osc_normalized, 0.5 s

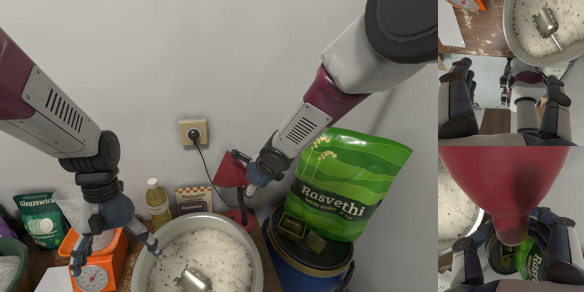R 773 -177 285, 51 8 -86, 76 -50 40, 52, tips 0 -35 144, 23 35 146, 0 35 146, -23 35 146. L 572 165 309, -24 0 -97, 0 -100 0, 126, tips 0 76 145, 23 -74 147, 0 -74 147, -23 -74 147. Camera 320 -12 728, 83 -12 -54, -14 -99 0

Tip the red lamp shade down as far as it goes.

[0.024, 0.031, 0.028, -0.238, 0.035, 0.189, 0.43, 0.000, 0.042, -0.015, 0.000, -0.052, -0.009, 0.000, -0.051, -0.009, 0.000, -0.045, -0.009, 0.000, 0.000, 0.000, 0.000, 0.000, 0.000, -1.00, 0.000, 0.000, 0.000, 0.000, 0.000, 0.000, 0.000, 0.000, 0.000, 0.000, 0.000, 0.000]
